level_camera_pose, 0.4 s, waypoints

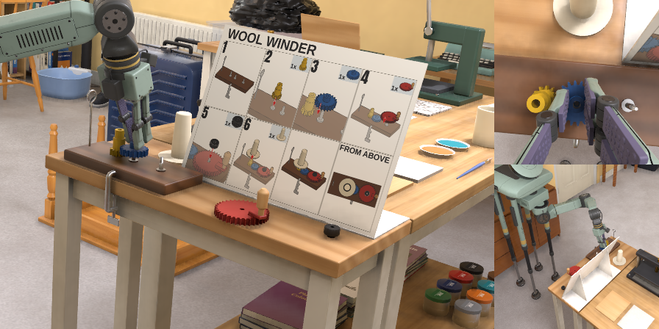R -171 393 1404, 17 94 29, 86 0 -52, 17. Base. Camera 467, 3 29 96, 99 -10 0
R457598601517594529586500448017 B500500500

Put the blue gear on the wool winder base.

R457601601518594529586500448000
